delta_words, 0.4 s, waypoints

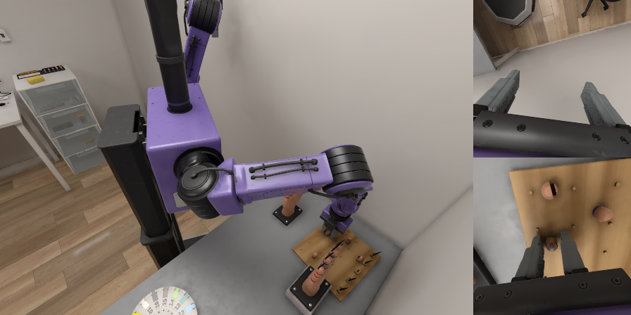R 369 788 450, 0 100 0, 66 0 -76, 28. L -104 218 1081, 0 100 0, -28 0 96, 94. Base. Camera 816, 1 66 75, 100 -1 0

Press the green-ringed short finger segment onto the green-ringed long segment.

R up 11 away 1 tipleft 1 close 28 L right 0 B500500500
